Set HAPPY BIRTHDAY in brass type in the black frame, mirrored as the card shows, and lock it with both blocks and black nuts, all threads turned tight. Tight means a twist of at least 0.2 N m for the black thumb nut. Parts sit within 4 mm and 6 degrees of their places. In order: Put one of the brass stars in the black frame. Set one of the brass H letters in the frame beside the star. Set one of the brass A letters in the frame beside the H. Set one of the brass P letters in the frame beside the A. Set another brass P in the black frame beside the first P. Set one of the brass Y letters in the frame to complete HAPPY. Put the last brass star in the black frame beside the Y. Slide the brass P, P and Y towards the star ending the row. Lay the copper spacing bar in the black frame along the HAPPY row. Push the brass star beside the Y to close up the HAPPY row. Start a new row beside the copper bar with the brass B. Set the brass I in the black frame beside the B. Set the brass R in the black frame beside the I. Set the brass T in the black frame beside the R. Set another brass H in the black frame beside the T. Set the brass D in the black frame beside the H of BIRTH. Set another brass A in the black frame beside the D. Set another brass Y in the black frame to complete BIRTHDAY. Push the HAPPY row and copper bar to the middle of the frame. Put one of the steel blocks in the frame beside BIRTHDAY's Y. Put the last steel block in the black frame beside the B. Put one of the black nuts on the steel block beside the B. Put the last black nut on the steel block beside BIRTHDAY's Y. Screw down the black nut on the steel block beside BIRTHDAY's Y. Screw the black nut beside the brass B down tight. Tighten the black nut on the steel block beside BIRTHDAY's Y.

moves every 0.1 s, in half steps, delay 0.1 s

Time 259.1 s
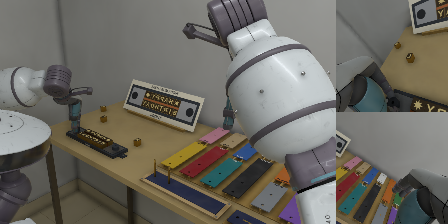C523 R543571417500600500564500577119t521486652i530630654m506630655e557593317 L413633531500600503503503400009t521464654i523422655m509446593e302610511

L497502501498590499500t501491497i502510497
L497500501499596497500m500500496
L497500501500594496500m500500496
L499498502500590496500m500500496
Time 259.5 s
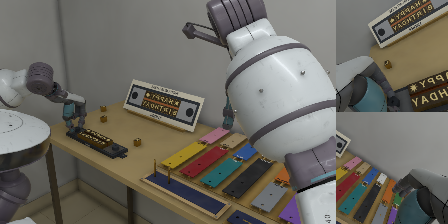C523 R543571417500600500564500577119t521486652i530630654m506630655e556593317 L412634531501600503439502421007t522462653i524422655m509446587e286617501

L499498502498588495500m500500496
L499500502497586496500
L499498502497586496500m500500496
L499498502498586499500
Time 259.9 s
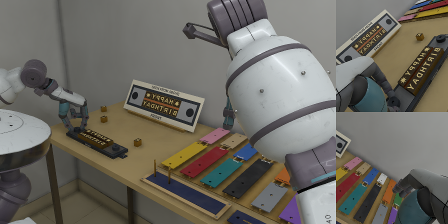C523 R543571417500600500564500577119t521486652i530630654m506630655e557593317 L413634531503600501404503474007t522462653i524422655m509446583e282620498

Re500502500 L499498502498586499500m500499497e528490524
L501498503498590499500
L501496503498596499500
L502498501497602501500t500493499i501511497m500499499
